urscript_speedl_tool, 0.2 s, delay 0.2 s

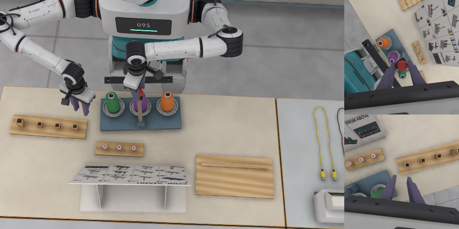R -310 1548 724, -4 100 -8, -89 0 46, 36. L -72 1369 719, 0 100 0, -34 0 -94, 42. Base. Camera 1677, 3 91 42, 100 -4 0

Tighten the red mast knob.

speedl(in_tool([0.000, 0.000, 0.000, 0.00, 0.00, 0.00]), a=5) # right
rq_move(184) # right
speedl(in_tool([0.000, 0.000, 0.000, 0.01, 0.00, -2.10]), a=5) # left
rq_move(171) # left
set_base([0.000, 0.000, 0.00])
